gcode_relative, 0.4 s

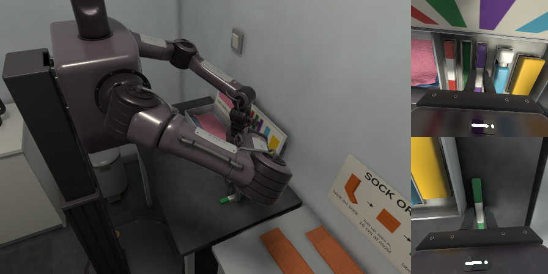R 400 -187 21, 0 0 -100, -1 -100 0, 24. L 500 -14 39, 0 0 -100, -1 -100 0, 16. Base. Camera 7 -695 847, 34 68 -65, 90 -43 3

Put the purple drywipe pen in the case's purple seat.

T1 G91 G1 X-0.1 Y-0.4 Z0.0 A-0.4 B0.0 C0.0 S10.2
T2 G91 G1 X-0.4 Y0.7 Z0.2 A0.0 B0.0 C0.0 S31.1
